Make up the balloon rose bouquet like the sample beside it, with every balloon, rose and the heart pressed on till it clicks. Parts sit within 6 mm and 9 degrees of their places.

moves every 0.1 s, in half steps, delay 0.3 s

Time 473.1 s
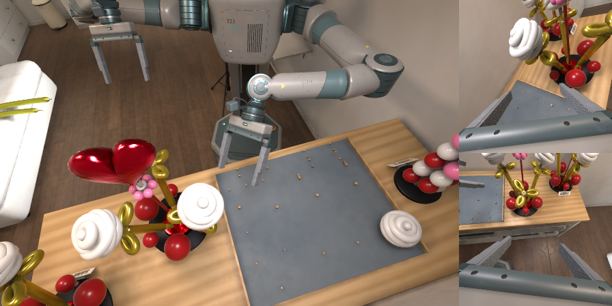C559 R400625403502587450400500497128e343602491 L500655321475567430423529556128e601611380

L640524467497474510500
L640524467497476510500
L642526468497476510500
L640524467497474510500
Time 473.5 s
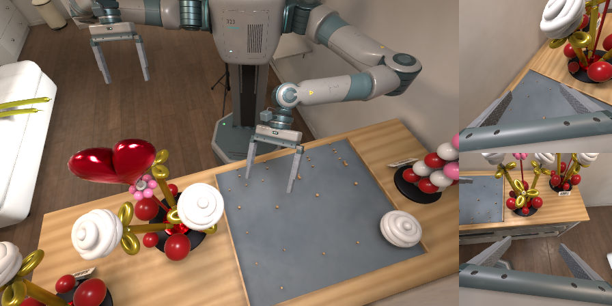C559 R400625403502587450400500497128e343601491 L523658315482565426414526544128e618615387

L640524467497474508500
L640524467497474508500e567520552
L640524467497476510500e561514551
L642524468497474510500e560512553
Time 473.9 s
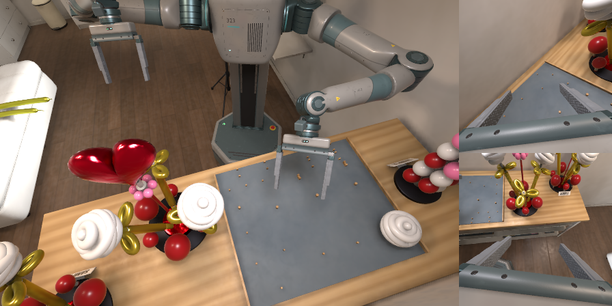C559 R400625403502587450400500497128e343601491 L544663310488563423408522532128e629619394

L640526469497476510500e553516550
L640524467497474510500e547516548
L640524469497474510500e540512543
L640524469497474510500e536512540
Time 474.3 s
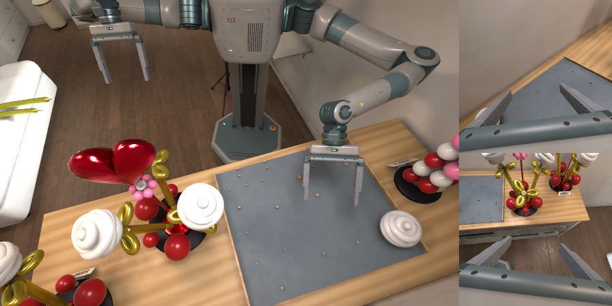C559 R400625403502587450400500497128e343601491 L568667304496561421403517518128e640622403

L640524469497474510500e530512536
L640524469497476508500e526512533
L640524469497476508500e521508527
L640526469495474509500e516508520
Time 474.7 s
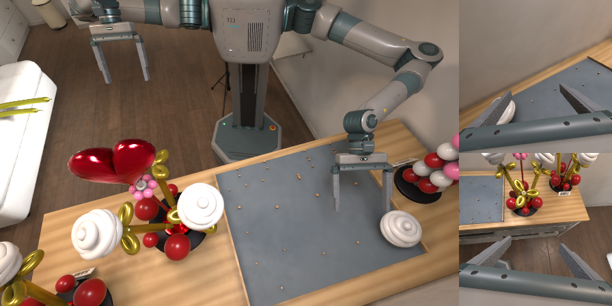C559 R400625403502587450400500497128e343601491 L591672298505560420401511503128e648624411

L640530469495474509500
L634534471497474510500
L626540474497474510500
L591548482497480508500
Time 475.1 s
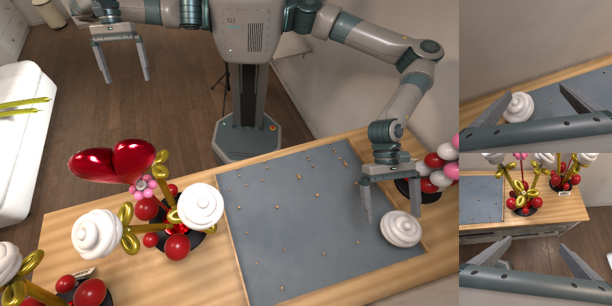C559 R400625403502587450400500497128e343601491 L615677293513559420401506488128e652626417

L551550492498486504500
L518536498
hold
hold
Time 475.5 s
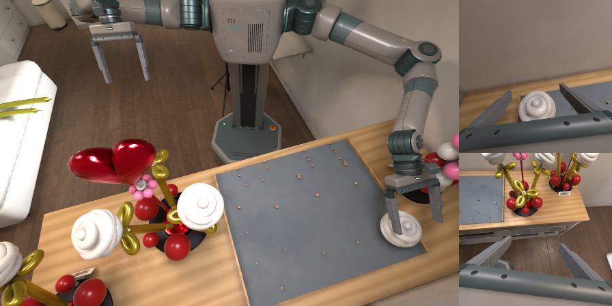C559 R400625403502587450400500497128e343601491 L635685288521559422403500474128e653630418

hold
hold
hold
L498498502
L496498502
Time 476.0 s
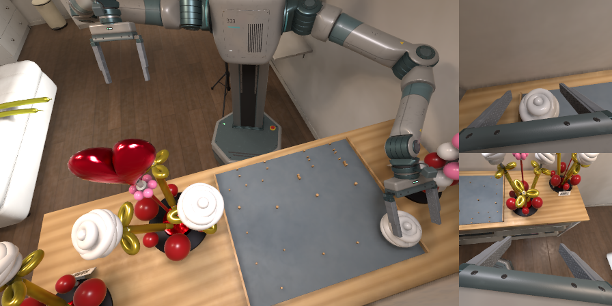C559 R400625403502587450400500497128e343601491 L636688288522559422404500473128e653631418

hold
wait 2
L500514502
L500536502
L500568500e485526488
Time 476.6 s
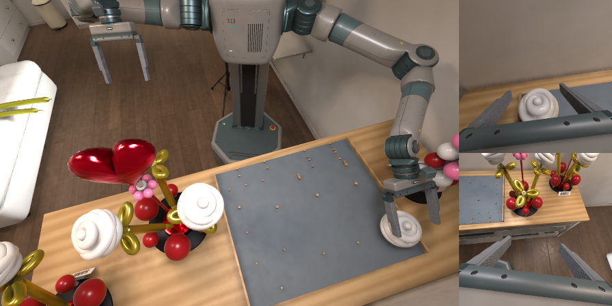C559 R400625403502587450400500497128e343601491 L635688288522559422404500473128e653631418

L500588500e481532486
L500586502
L502570502
L500542502
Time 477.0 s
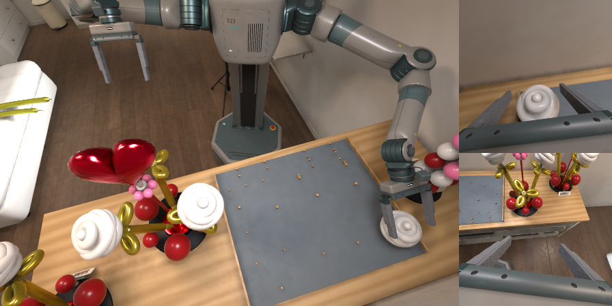C559 R400625403502587450400500497128e343601491 L635695288522559422404500473128e652633417

L500522502
hold
hold
hold
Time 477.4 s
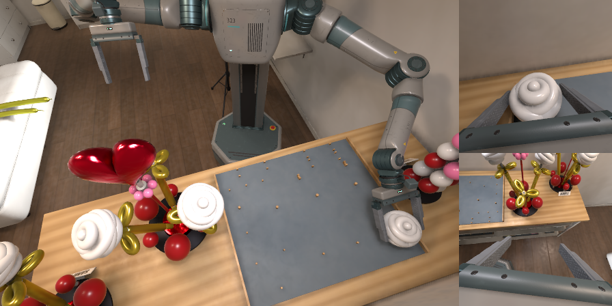C559 R400625403502587450400500497128e343601491 L635707288522559422404500473128e649639416

L500498502500500500483
hold
hold
hold
L500494502
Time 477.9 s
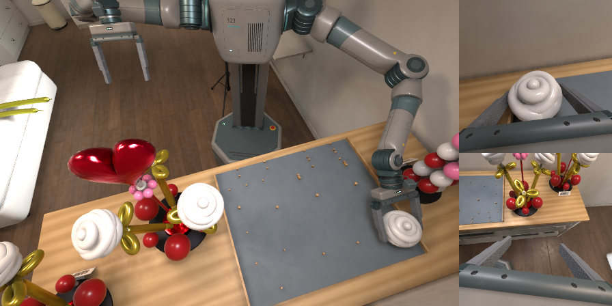C559 R400625403502587450400500497128e343601491 L635707288522559422404500473117e649639416

L500476502
L500450502
L498412502500504500500
L494384503498506498500
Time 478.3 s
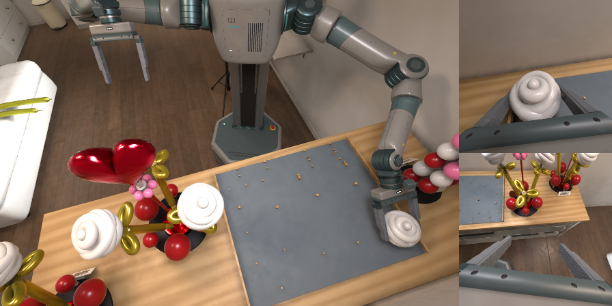C559 R400625403502587450400500497128e343601491 L635707288522559422404500473113e649639416

L481364506496512498500e524444519
L465362510496516496500e520448516
L442368514494520495500e517452514
L424378518494520495500e509462507
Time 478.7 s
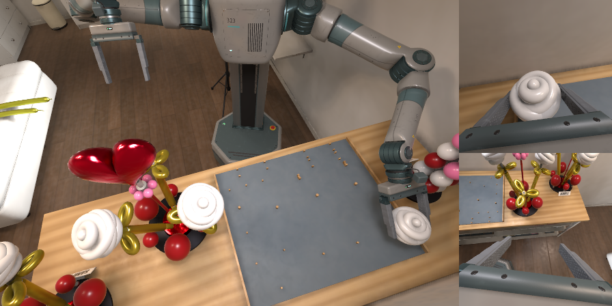C559 R400625403502587450400500497128e343601491 L634690288520558421403501476113e653632418

L405392522494520495500e502468498
L392404526494520495500e497476494
L380418529494520495500e490482485
L374428530494518495500e485480476
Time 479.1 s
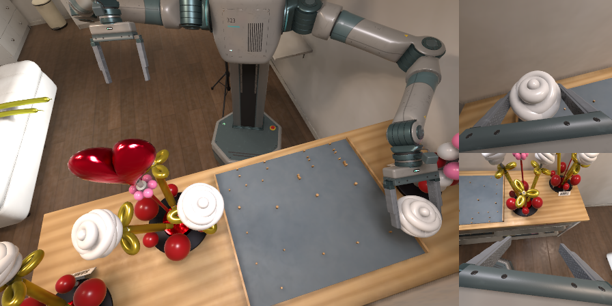C559 R400625403502587450400500497128e343601491 L623669290512555417401503487113e655624421

L370438532494518495500
L367442533494518495500
L365442533496518496500
L365442533496516496500
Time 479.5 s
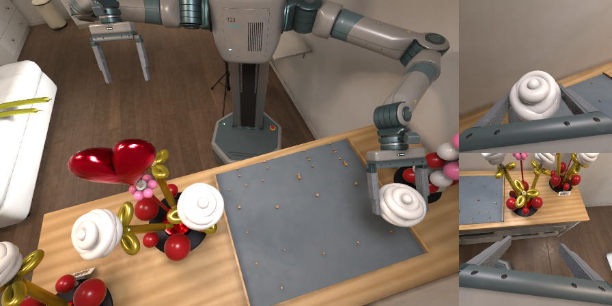C559 R400625403502587450400500497128e343600491 L605658294506553415400505497113e654622419

L365444533496516496500e459480451
L365442533494518495500e455478451
L367442533494518495500e449476448
L367444533494518495500e442474445
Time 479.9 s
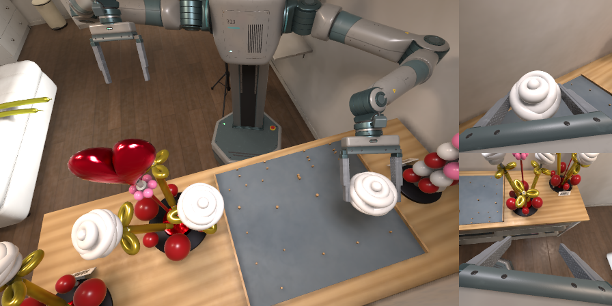C559 R400625403502587450400500497128e343601491 L582648300499551414401508506113e650620413

L365446533496518496500
L365448535496518496500
L363454535496518496500
L363458537494518495500e420478443
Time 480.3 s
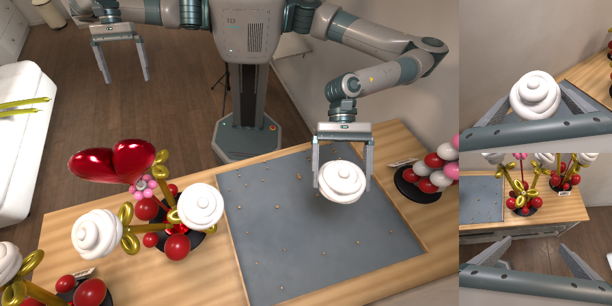C559 R400625403502587450400500497128e343601491 L557638305490548413402512517113e639614402

L361466537494518497500e416480444
L361472537494518497500e413478448
L359480537494518497500e407480449
L359486537494518495500
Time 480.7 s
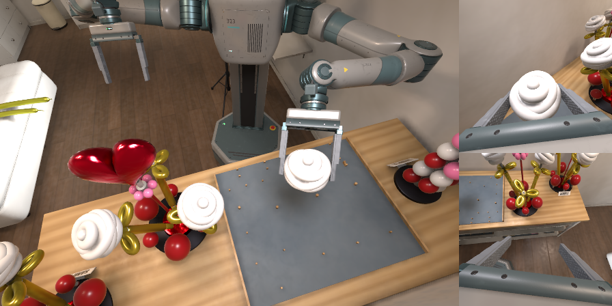C559 R400625403502587450400500497128e343601491 L533630311483546413405515527113e626610392

L359492539494518495500
L359500539496518496500
L359506539496518496500e390500461
L359510537496518496500e385496467
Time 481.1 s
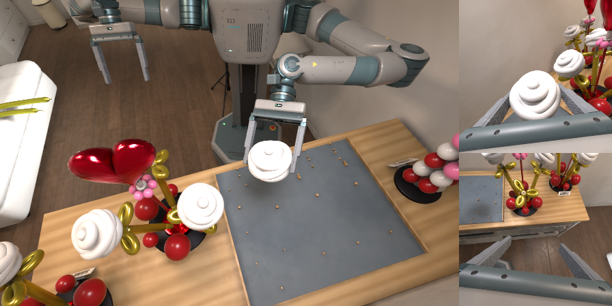C559 R400625403502587450400500497128e343601491 L512628316476544414408518535113e614608386

L361512539494518495500e388502471
L361512539494518497500e386504477
L361512539494518497500e387508481
L361512539494518497500e385508487
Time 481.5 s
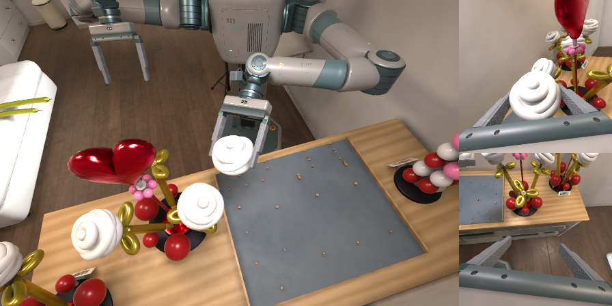C559 R400625403502587450400500497128e343601491 L484630323468543416413522545113e591607378

L361512539494518495500e382506493
L361512539494518495500e379504499
L361512539494518495500e383508503
L361510539496518496500e380510509
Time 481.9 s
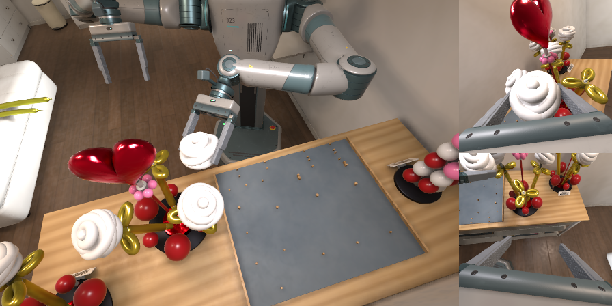C559 R400625403502587450400500497128e343601491 L460632329460541418419526553113e572608375

L363512539496518496500e386510513
L367512537496516498500e391510518
L390510532496514498500e405504520
L417506525496510500500
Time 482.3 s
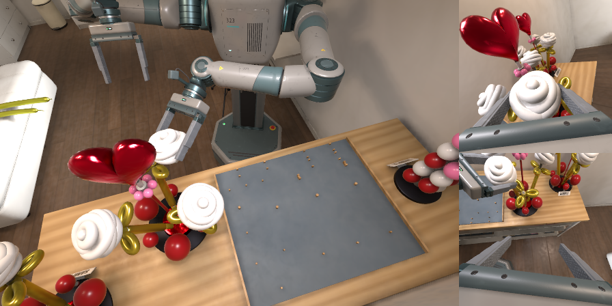C559 R400625403502587450400500497128e343600491 L439634334454541421425529559113e557608375

L454500515
L481498508498504500500
hold
hold
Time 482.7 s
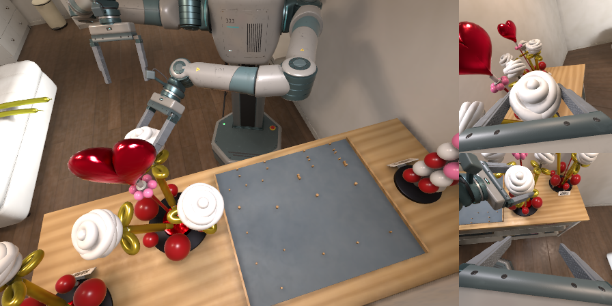C559 R400626403502587450400500497128e343601491 L420636339449540424429531564113e540609378

hold
hold
hold
L506496503
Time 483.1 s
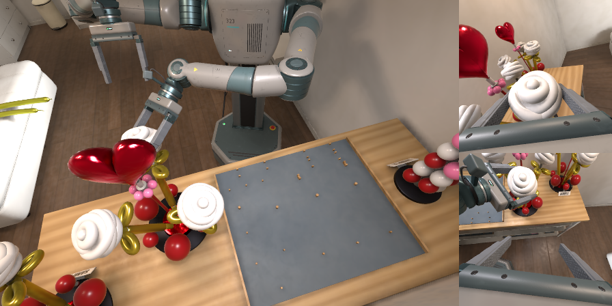C559 R400625403502587450400500497128e343601491 L419637339448540424430532564117e538609379

L506496503500500500504
L506496503
hold
hold
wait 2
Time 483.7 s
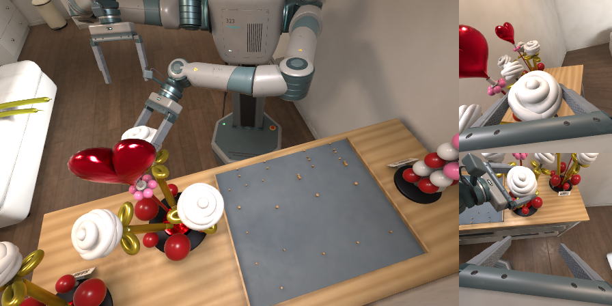C559 R400625403502587450400500497128e343601491 L419636339448540424430532564118e538609379

L504502500500500502500
L504508498
L504512496
L505514494
L505516494
L505518494
L505522492
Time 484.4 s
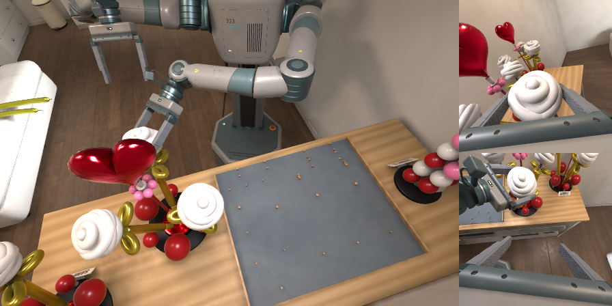C559 R400625403502587450400500497128e343601491 L419638339448540424430531564118e539610379

L505524492
L505520494
L505520494500500500500
hold
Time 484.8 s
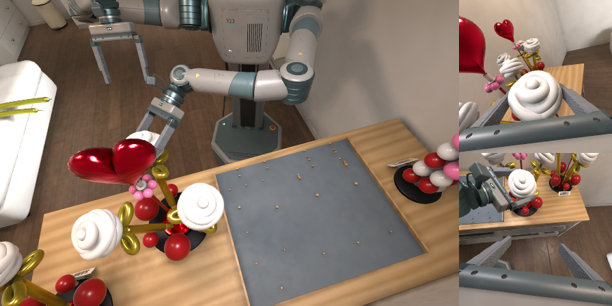C559 R400625403502587450400500497128e343601491 L419641337448539424430532564118e539613378

L503514492
L504502498
L504490502
L502488504e498484502
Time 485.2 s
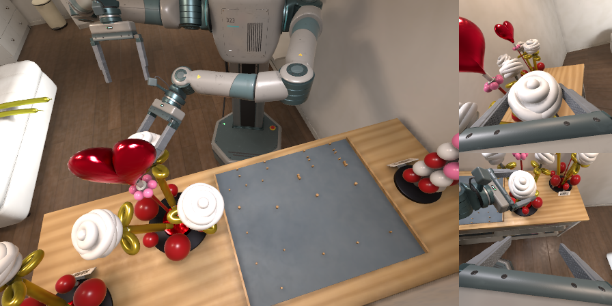C559 R400625404502587450400500497128e343601491 L419641338447538424430532564118e539614378

hold
hold
hold
hold
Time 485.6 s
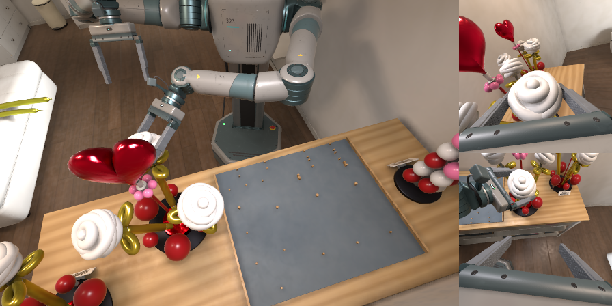C559 R400626403502587450400500497128e343601491 L420641337448539424430532564118e539612378

hold
hold
L504502500
L504506498500500502500
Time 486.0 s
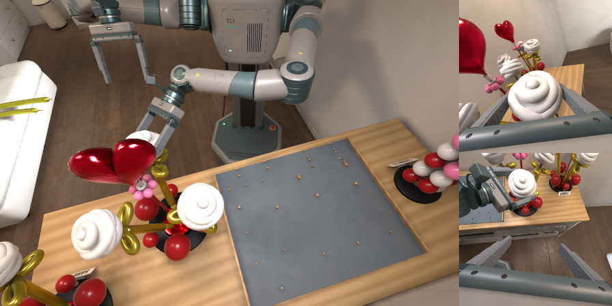C559 R400625403502587450400500497128e343601491 L419640338448539424430532564118e539612378

L504508498
L504506498500500502510
hold
hold
hold
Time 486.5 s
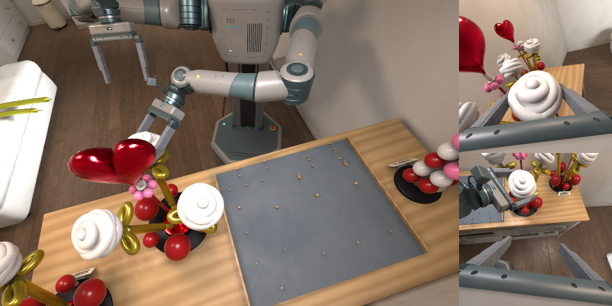C559 R400625403502587450400500497128e343601491 L420641337448539424430532564119e539613378

L504496504
L514490518
L526482535
L543468561
L557456583e535466494
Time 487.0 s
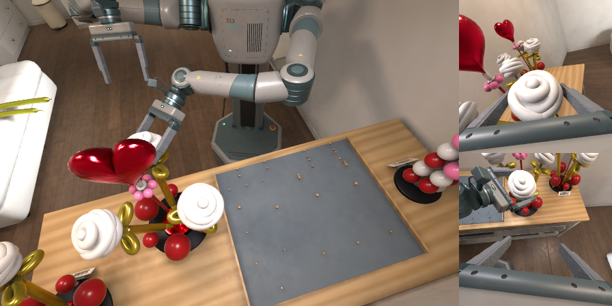C559 R400625403502587450400500497128e343601491 L420642337448539424430531564128e540613378

L568448596
L570448598
L559456583
L545466563
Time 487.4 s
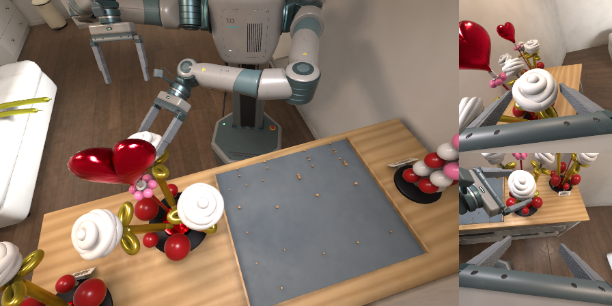C559 R400625403502587450400500497128e343601491 L425638346447539424430531564128e544611377

L528482537
L514490518
hold
hold
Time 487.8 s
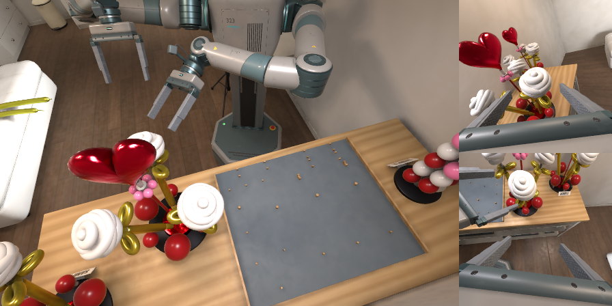C559 R400625403502587450400500497128e343601491 L435630360447538424430531564128e548605377

hold
hold
hold
hold
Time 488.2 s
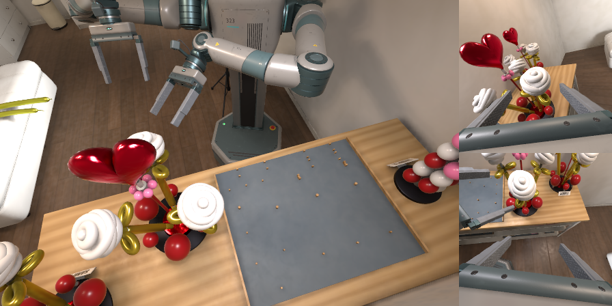C559 R400625403502587450400500497128e343601491 L437629362448539424430531564128e549604377

hold
hold
hold
hold
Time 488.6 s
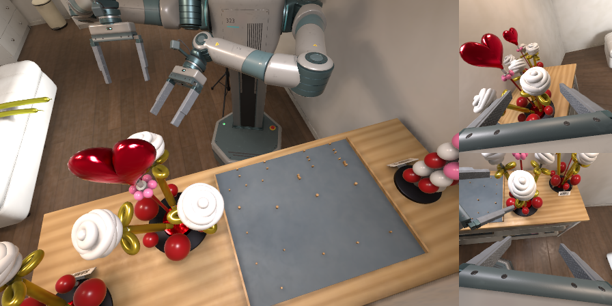C559 R400625403502587450400500497128e343601491 L437629362448539424430531564128e549604377

hold
hold
hold
hold
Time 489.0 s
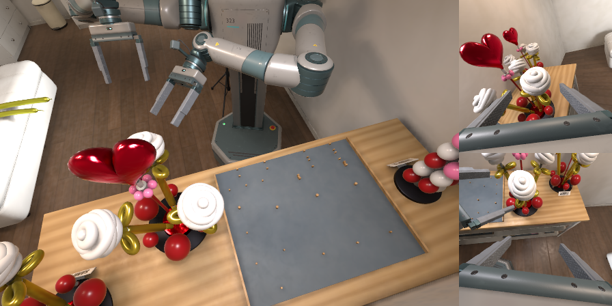C559 R400625403502587450400500497128e343601491 L437629362448539424430531564128e549604377

done
